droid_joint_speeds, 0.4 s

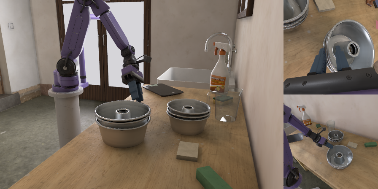R joints 49 -67 14 135 -69 44 -94, 410 -140 133, 36 -56 -75, -27 -83 49, 26. Camera 665 -998 417, -26 92 -29, 96 27 0

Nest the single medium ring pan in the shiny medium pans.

[-0.07, 0.03, -0.10, -0.04, 0.16, 0.07, -0.17, 0.72]
